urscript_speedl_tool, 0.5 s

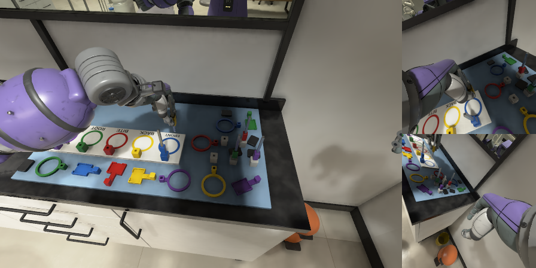R 403 293 199, 0 100 0, -45 0 89, 17, tips 15 24 124, 15 69 125, 7 43 74, -10 40 66. L -78 349 361, 26 97 -3, -12 0 -99, 2, tips 15 -34 124, 16 -57 125, 7 -44 63, -10 -43 56. Base. Head 6 49. Camera 497, 0 75 66, 100 0 0

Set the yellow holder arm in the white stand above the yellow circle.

speedl(in_tool([0.000, 0.000, 0.000, 0.00, 0.00, 0.00]), a=5) # right
rq_move(210) # right
set_thumb([0.000, 0.000, 0.000]) # right
set_index([0.000, 0.000, 0.000]) # right
set_middle([0.000, 0.000, 0.000]) # right
set_ring([0.000, 0.000, 0.000]) # right
speedl(in_tool([-0.203, 0.079, 0.011, 0.00, -0.01, -0.02]), a=5) # left
rq_move(255) # left
set_thumb([0.000, 0.000, 0.000]) # left
set_index([0.000, 0.000, 0.000]) # left
set_middle([0.000, 0.000, 0.000]) # left
set_ring([0.000, 0.000, 0.000]) # left
set_base([0.000, 0.000, 0.000])
set_head([0.00, 0.00])
